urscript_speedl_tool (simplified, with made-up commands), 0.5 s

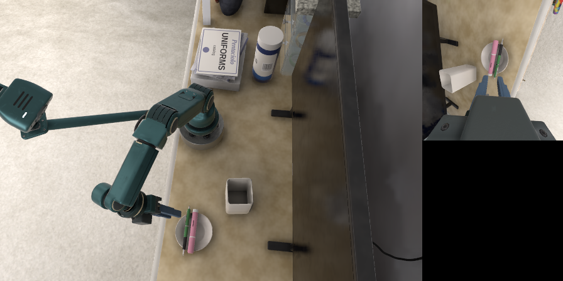R -115 848 170, 48 88 1, -88 48 0, 21. Camera 967, -1 91 41, 100 1 0

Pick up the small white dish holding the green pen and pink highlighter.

speedl(in_tool([0.036, 0.068, 0.044, 0.20, 0.08, 0.11]), a=5)
rq_move(188)
